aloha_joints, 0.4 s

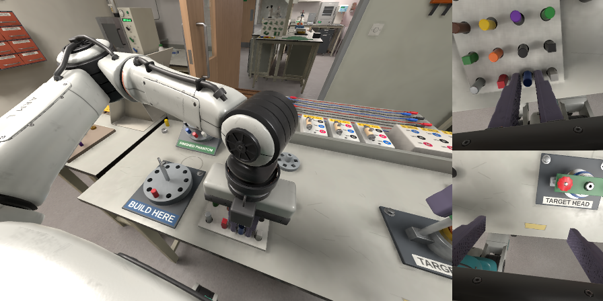R joints 128 59 -89 114 -57 111 -118, 334 -262 203, 0 0 -100, 0 -100 0, 128. L joints 104 22 -89 127 104 -87 108, 278 45 36, 0 0 -100, 5 -100 0, 21. Torso joints 308. Base. Head 21 43. Camera 147 30 383, 68 27 -68, 36 -93 0
[1.807, 0.389, -1.546, 2.221, 1.815, -1.526, 1.880, 0.17, 2.238, 1.029, -1.558, 1.991, -0.989, 1.942, -2.064, 1.00, 0.308, 0.000, 0.000, 0.000, 0.372, 0.751]

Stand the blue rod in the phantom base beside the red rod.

[1.818, 0.392, -1.532, 2.217, 1.834, -1.537, 1.876, 0.05, 2.238, 1.029, -1.558, 1.992, -0.989, 1.942, -2.064, 1.00, 0.308, 0.000, 0.000, 0.000, 0.373, 0.751]
